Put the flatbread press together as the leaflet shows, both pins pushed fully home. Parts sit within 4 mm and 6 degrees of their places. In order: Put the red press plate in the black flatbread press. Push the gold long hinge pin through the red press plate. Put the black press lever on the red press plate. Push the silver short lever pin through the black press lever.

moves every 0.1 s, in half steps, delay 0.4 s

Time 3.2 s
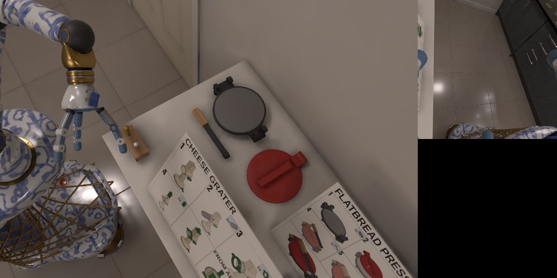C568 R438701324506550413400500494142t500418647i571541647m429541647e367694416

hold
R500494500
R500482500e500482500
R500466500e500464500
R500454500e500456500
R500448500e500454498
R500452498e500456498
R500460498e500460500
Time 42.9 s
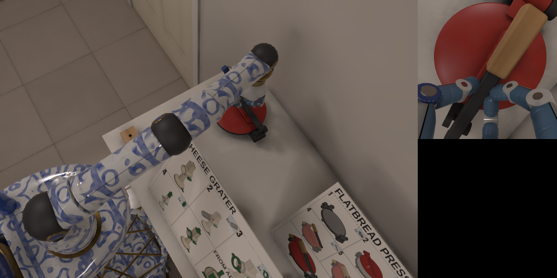C568 R539763389493600501585505552010t500481646i505509642m494509642e486693330

R502508500500502500500m518484484
R502512498
R500512498
R500514500
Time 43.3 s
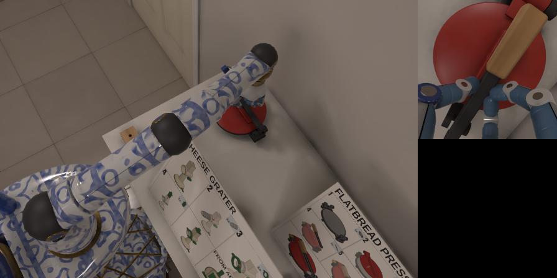C568 R539763389494600501585505552010t500481646i505508642m494509642e486693330

R500516500
R500518500
R500516500
R498510500
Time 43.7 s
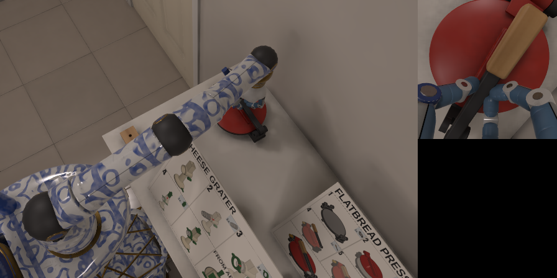C568 R539766389494600501586505551010t500481646i505508642m494508642e486694330

hold
hold
Rt500525486
R500500500t500519490i485488488m514488489
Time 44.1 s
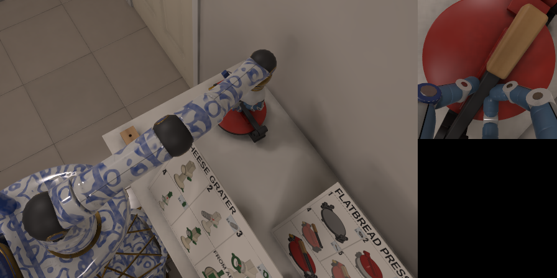C568 R539770389494600501586505551010t500481646i505508642m494508642e487696330

Rt500507497i495495497m505496497
Rt500499500i501500500m499500500
Rt500499500i501501500m499501500
Rt500499500i501501500m499501500
Rt500498500i502501500m498501500
Rt500494500i507503501m493503501
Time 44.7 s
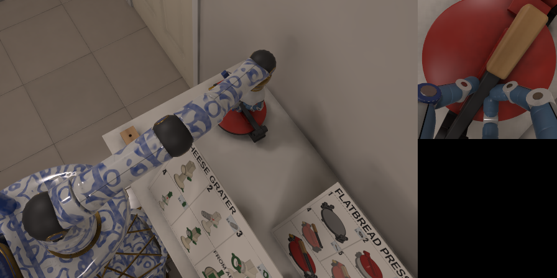C568 R539770389494600501586505551012t500480646i506509642m494509642e487696330

Rt500490500i515505503m486504503
Rt500494500i515504503m486504503
Ri511502503m489503503
hold
Ri503500501m496501501
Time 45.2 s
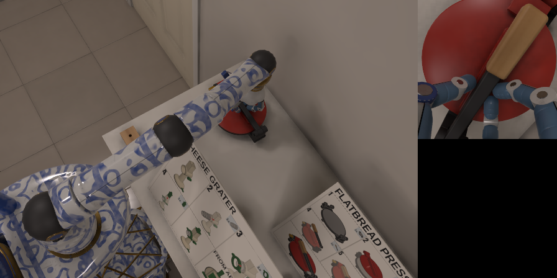C568 R539770389494600501586505551022t500475646i511512643m489511643e487696330

hold
hold
R500488500
R498472498i501501500
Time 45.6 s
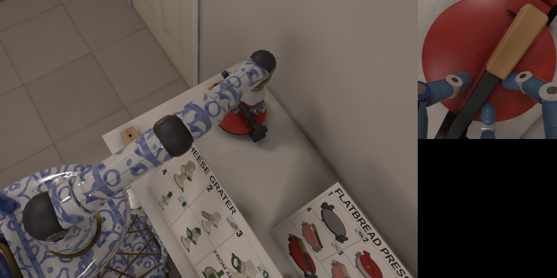C568 R539770389494600501586505551041t500470646i524514646m476515646e487696330

R482456494498502498500
R465448487496506496500
R440448477495510490500e476396456
R418454469491512485500e458384452
R397460461491516483500t500499500e437382460
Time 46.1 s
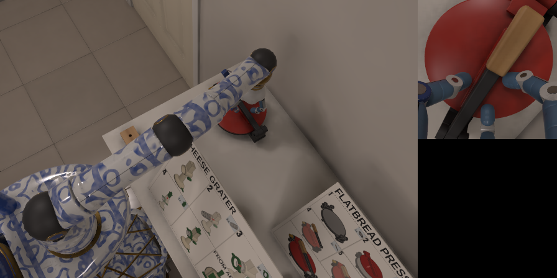C568 R539767389494600501586505551043t500471646i525515646m475515646e487694330

R385468456490520479500e418388469
R380474453490520479500
R378482453490520479500
R378490453492520477500
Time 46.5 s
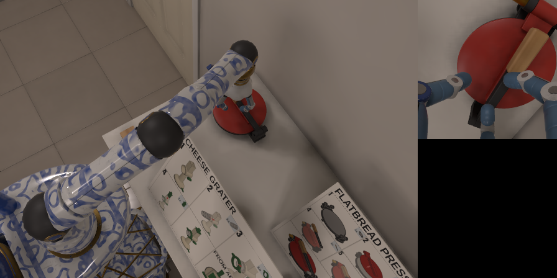C568 R527757384502600497589499545043t500471646i525515646m475515646e481672321

R378494453492520477500
R378502453492520477500
R379510455494520477500
R383520456494518477500e445486509
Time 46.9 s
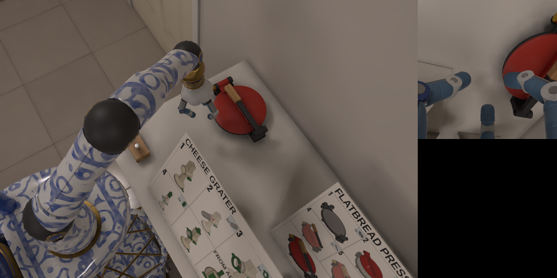C568 R501751374518598490594486532044t500470646i526515646m475515646e460650316

R389530458496518478500e462498523
R411540466498514482500e481508538
R434548476497508488500e494518548
R463544487499504494500
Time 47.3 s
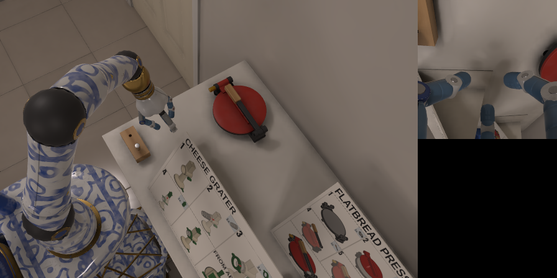C568 R475752363534592482593469519044t500470646i526515646m475515646e440640315

R484530497
R496516498
hold
R500500500
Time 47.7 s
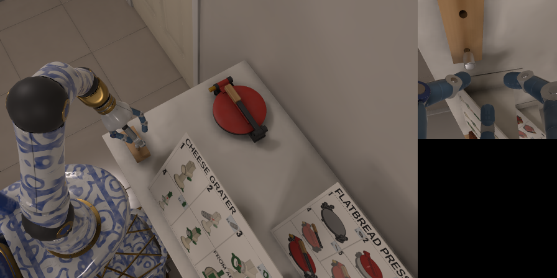C568 R455760355546586476589456510044t500470646i526515646m475515646e435641322

hold
R500500500
R500508498
R500516496t500502500i498498500m501499500
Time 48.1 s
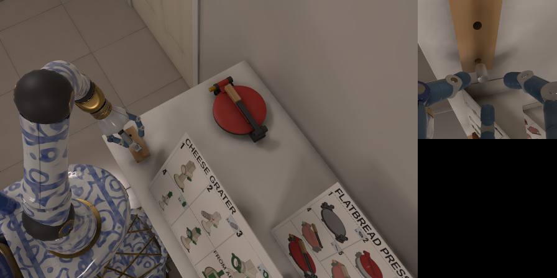C568 R453764355546585476589455510044t500470646i526515646m475515646e435643326

R500522498t500504500i496497500m503498500
R500526498t500504500
R500524498t500504500i497498500m503498500
R500516500i497498499m503498499
R500508500t500509497i488493495m511493496
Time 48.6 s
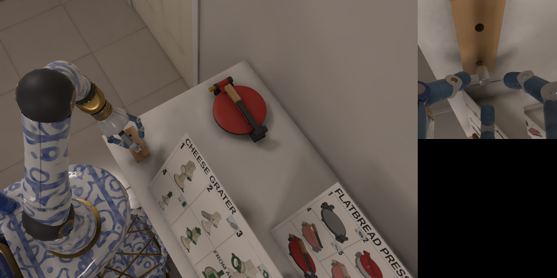C568 R453766354546586476589455510043t500470646i525515646m475515646e436644327

Rt500501500i499499500m501500500
Rt500506498i493496497m506496498
Rt500499502i503502503m498501503
Rt500502501i499500502m501499502
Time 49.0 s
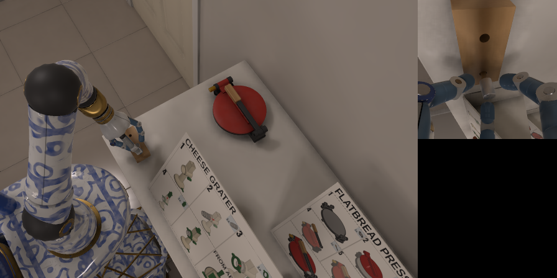C568 R453771354546585476589455510034t500475646i521512646m478513646e437647331

Rt500501502m501500502
Rt500504500i497498500m504498500
Rt500505500i496497500m504497500
Rt500505500i496497500m504497500
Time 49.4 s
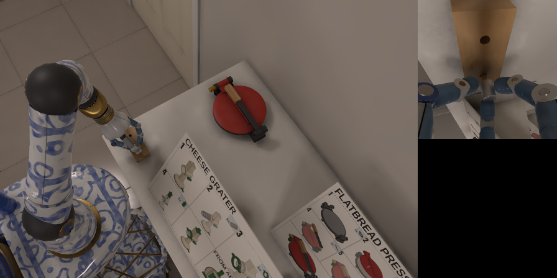C568 R453771354546586476589455510021t500480645i515509644m484509645e437647332

Rt500504500i496498500m504498500
Rt500504498i494497497m507497497
Rt500514492i481489488m519489488
Rt500523486i471483477m529483477
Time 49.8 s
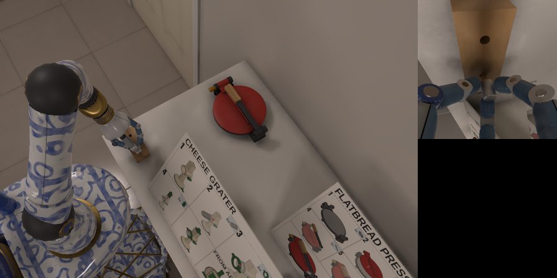C568 R453771354546586476589455510017t500483646i514508646m485508647e437647331

Rt500525484i469482474m531482474
Rm530484475
R500498500
R500494500t500523485
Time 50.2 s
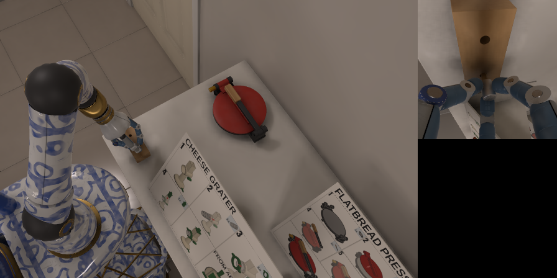C568 R453771354546586476589455510012t500486646i512507646m488507646e437647331

R500488500
R500480500
R500472500
R502468500
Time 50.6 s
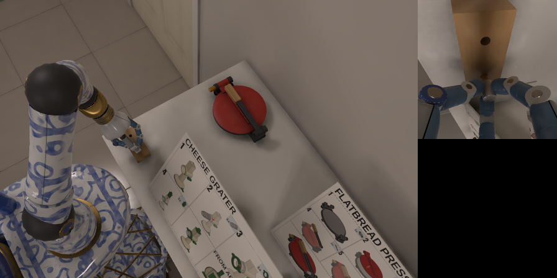C568 R453771354546586476589455510010t500487645i512507646m489506646e437647331

R500468498
R500472500
R500480500
R500490500
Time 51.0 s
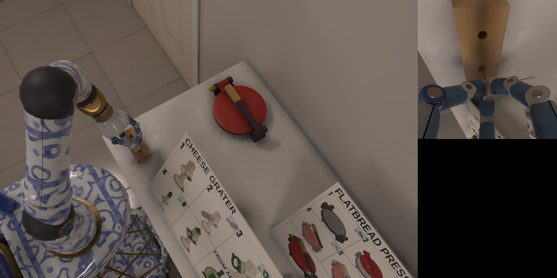C568 R453767354546586476589455510010t500487645i512507646m489506645e436644328

R500496500
hold
hold
R506492503498496500500i469482474m529485477
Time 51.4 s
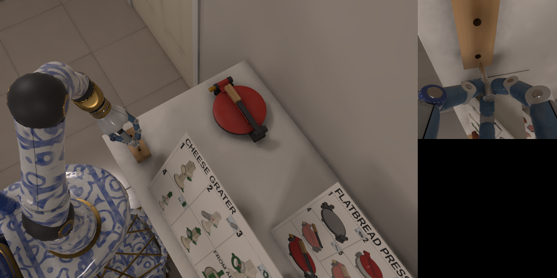C568 R453761354546586476589455510010t500487645i512507646m489506645e434641323

R511484507496490500500
R517486512490476499500
R519490514480458498500
R521494516470442497500
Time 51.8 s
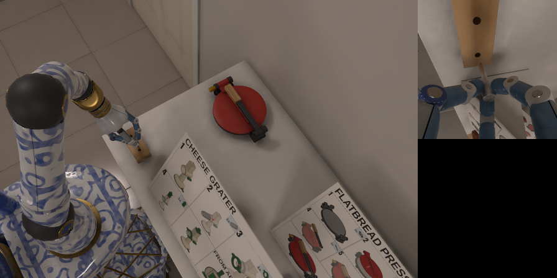C568 R454761354546586476589455511010t500487645i512507646m489506645e434641323

R523494514466434497500
R523496514462432497500
R523498512458432494500e513512517
R523500510455434492500e514514519
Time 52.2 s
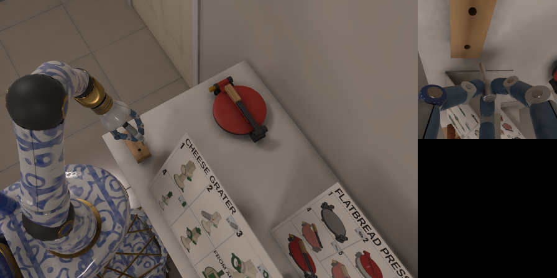C568 R458758357552583478583458537010t500487645i512507646m489506645e434641322

R521500508453436490500e508514521
R519498510451436490500e506512523
R521500510449438489500
R523502508447442487500
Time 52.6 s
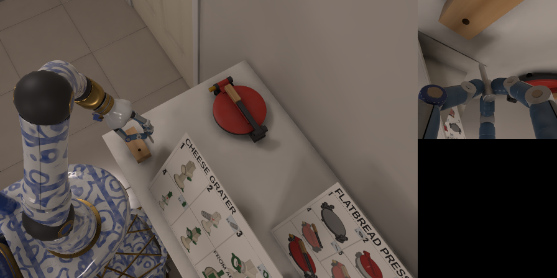C568 R463757360564575484550475583010t500487645i512507646m489506645e435643325

R522500506445444485500
R520500506443446485500
R522502506441450483500
R521502508439452483500
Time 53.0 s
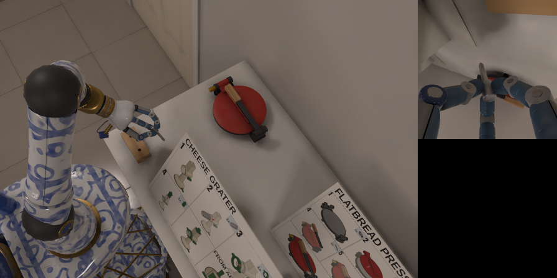C568 R469757362576564491504510599010t500487645i512507646m489506645e437646330

R522502506435454480500i469481473m529486478
R522502504433456480500
R524502504433460480500
R524502504434462478500
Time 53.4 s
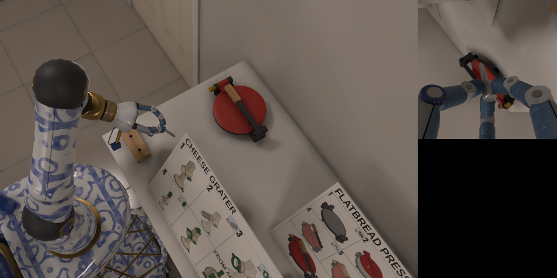C568 R474757364585552497470553579010t500487645i512507646m489506645e438650336

R524502504432466476500
R524504504430470476500
R526504502428472476500e503534530
R526504500428474476500e504532526
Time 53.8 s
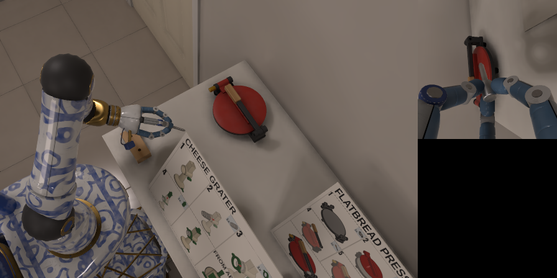C568 R479757365592539503462588530010t500487645i512506646m489506645e439655342

R526504500428478476500e498532528
R526504502426480475500e496532528
R528504502426482477500
R532504499424486477500
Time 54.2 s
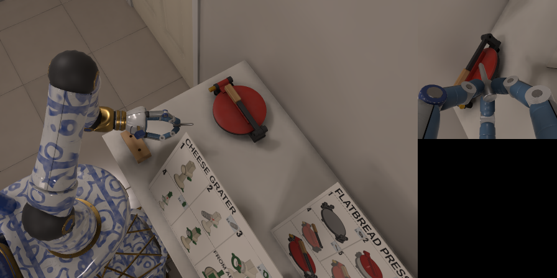C568 R485757366597524507478594472010t500487645i512506646m489506645e439662349

R532504497424488477500
R536506497424490479500
R540506498425492483500t501522486i468482472
R555510493429492490500
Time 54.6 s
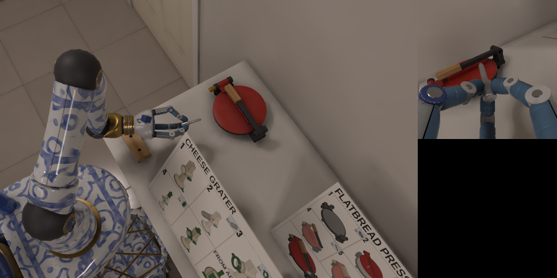C568 R491758367599512511500564423010t500487645i512506646m489506645e438669355

R573516486434492494500
R595526474454492500500e551516490
R606534463473492506500e567522486
R594538460488494505500e563532489
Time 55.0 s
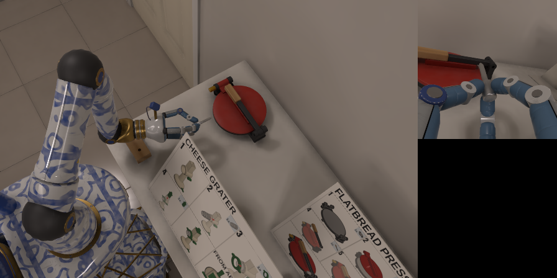C568 R500759366599505513512510401010t500487645i512506646m489506645e438675359

R572540462
R545532472
R526520480
R511510489
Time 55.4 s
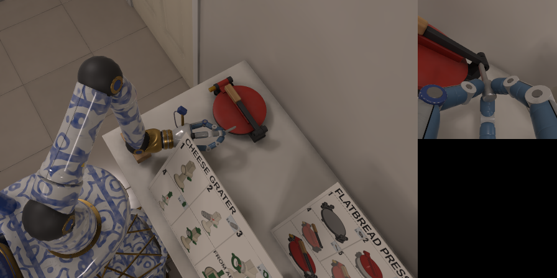C568 R521765361598509516518479404010t500487645i512506646m489506645e447679358

R502502496500500502500
hold
hold
R504500502502500500500
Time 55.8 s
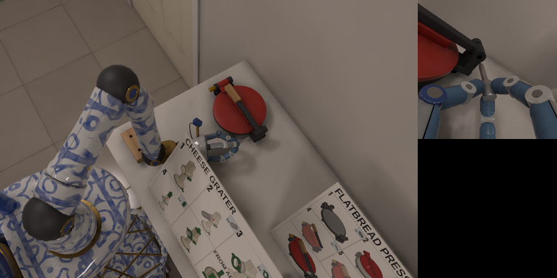C568 R530771355598509517518479404010t500487645i512506646m489506645e456686357

R506498505502500498500
R507498507
R509498507
R511498507
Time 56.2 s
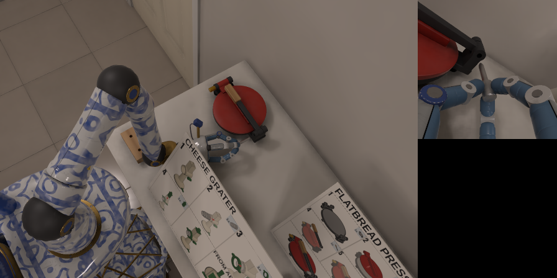C568 R530772355598510517519479404010t500487645i512506646m489506645e456686357

R511498507
R511500507
R513500507t501522486m528486479
R515498509t501522486
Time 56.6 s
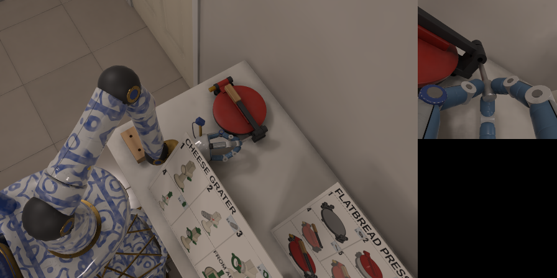C568 R532771357598509517518479404010t500487645i512506646m489506645e456687357

R517498510t501522486
R519500512t501522486
R521500512500498500500t501522486
R521498512t501522486
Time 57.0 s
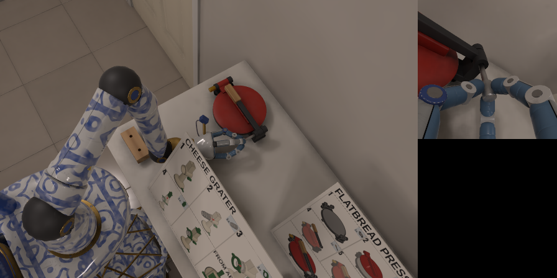C568 R535771358598509517518479404010t500487645i512506646m489506645e457687356

R519500512t501522486
R515500511t501522486
R511500507t501522486
Rt501522487
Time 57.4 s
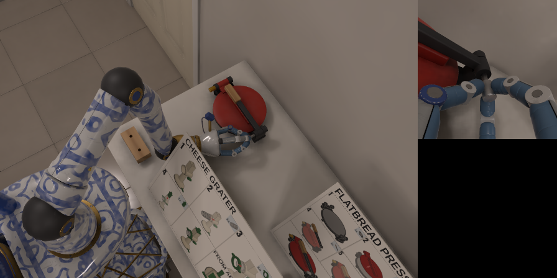C568 R540771361598509518519479404010t500487645i512506646m489506645e458687356

R506498503t501521487
Rt501521487
Rt501521487
Rt501516491i474485480m522489485
